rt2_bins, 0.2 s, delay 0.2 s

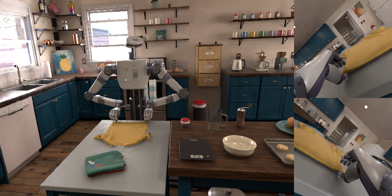R 310 -132 830, 64 -1 -76, 76 -1 64, 29, tips 15 25 124, 21 69 125, 4 69 125, -13 69 122, -27 71 109. L 315 141 828, 64 -1 -77, -77 2 -64, 29, tips 15 -25 125, 21 -69 126, 4 -69 125, -12 -69 122, -28 -71 109. Base. Camera 1918 366 1481, -96 -12 -27, -12 99 -4

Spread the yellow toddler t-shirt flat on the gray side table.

0 121 128 132 129 131 128 165 128 127 128 128 129 128 128 129 128 128 129 128 128 129 128 122 128 132 128 130 128 163 128 129 128 128 127 128 128 127 128 128 127 128 128 127 128 128 128 128
